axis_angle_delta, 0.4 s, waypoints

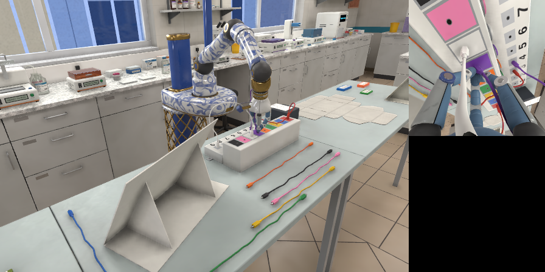R 572 -141 133, -11 16 -98, -57 80 19, 0, tips 0 -10 146, -3 7 144, -4 -2 143. Base. Camera 1217 -991 593, -69 58 -42, 66 75 -4

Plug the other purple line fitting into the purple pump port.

position: -0.1 0.0 -0.4; rotation: 0.36 0.91 -0.23 0.1; gripper: 1.6; thumb: 0.0 1.9 -1.1; index: -1.5 -1.7 -1.5; middle: 1.9 -0.7 -1.4
base: 0.0 0.0 0.0
